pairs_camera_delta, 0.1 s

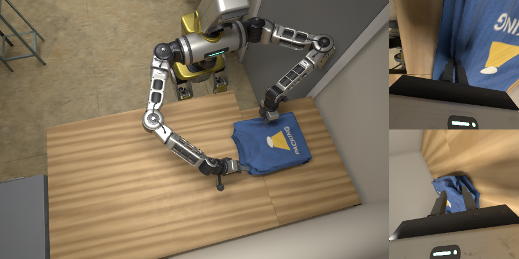R 220 186 1143, 80 17 57, -60 34 73, 36. L 361 -37 1280, 3 57 82, 24 79 -56, 7. Base. Camera 1223, 3 -38 -93

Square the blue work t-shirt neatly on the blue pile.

R: position x=+0 y=+0 z=+0 | L: position x=+1 y=-2 z=-2 rotation rx=+0.4 ry=+0.2 rz=+0.2 grip=-1 | base forward=+0 left=+0 turn_left=+0.0
